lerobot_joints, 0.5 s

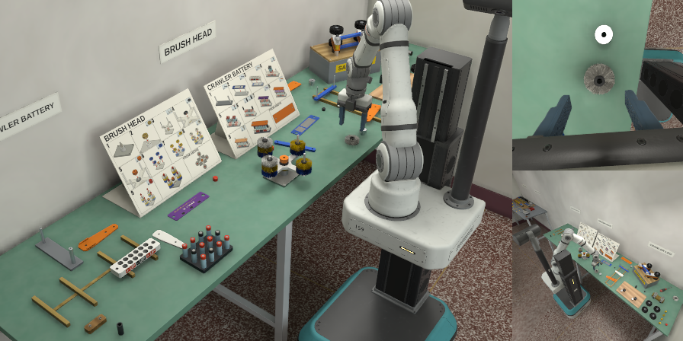R joints 134 25 119 1 36 39, -250 -327 80, 1 0 -100, -12 99 0, 69. Torso joints 416. Base. Camera 1473 591 1239, -64 -50 -58, -62 79 0
{"j1.pos": 133.6, "j2.pos": 24.6, "j3.pos": 119.1, "j4.pos": 0.6, "j5.pos": 36.3, "j6.pos": 38.9, "grip.pos": 63, "t1.pos": 416.2, "forward.pos": 0.0, "left.pos": 0.0, "turn_left.pos": 0.0}

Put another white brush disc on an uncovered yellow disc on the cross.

{"j1.pos": 134.3, "j2.pos": 27.7, "j3.pos": 119.2, "j4.pos": 0.2, "j5.pos": 33.1, "j6.pos": 39.2, "grip.pos": 63, "t1.pos": 416.2, "forward.pos": -0.2, "left.pos": 0.0, "turn_left.pos": 0.0}
